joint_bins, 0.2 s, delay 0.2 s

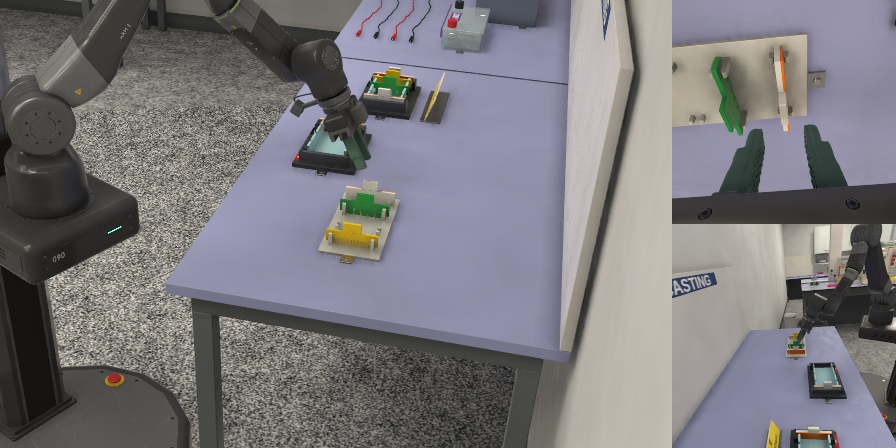R joints -62 48 88 -36 27 67, 441 488 105, 40 19 -89, -43 91 0, 33. Torso joints 515. Base. Camera 1400 -850 945, -52 68 -52, 78 62 4

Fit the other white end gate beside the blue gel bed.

129 133 127 124 125 132 76 128 128 128 128
